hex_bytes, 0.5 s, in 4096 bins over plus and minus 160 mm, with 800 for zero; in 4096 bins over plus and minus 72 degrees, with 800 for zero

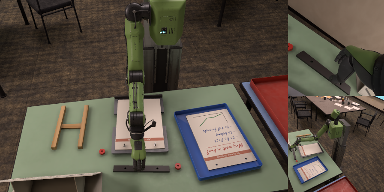R -27 1091 633, -4 100 0, 7 0 -100, 54, tips 15 13 124, 21 81 126, 4 81 126, -12 82 121. Base. Camera 1170, -1 71 70, 100 1 0

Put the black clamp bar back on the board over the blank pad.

860801A878007FF7EA712800800800800800800800800800800800800800800800
